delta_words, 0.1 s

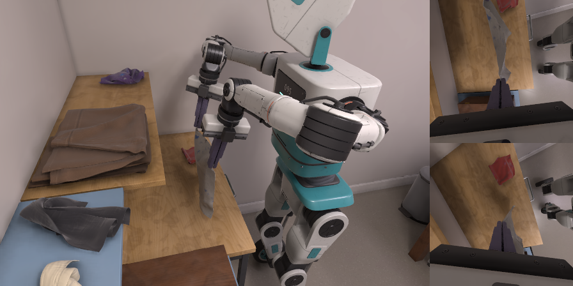R -48 506 891, -20 98 -5, 94 18 -28, 2. L 7 525 680, -23 97 8, 95 21 24, 2. Base. Camera 1575, 1 55 83, 100 -3 0

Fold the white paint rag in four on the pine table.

R right 0 tipaway 0 close 1 L right 0 tipaway 0 open 2 B500500500
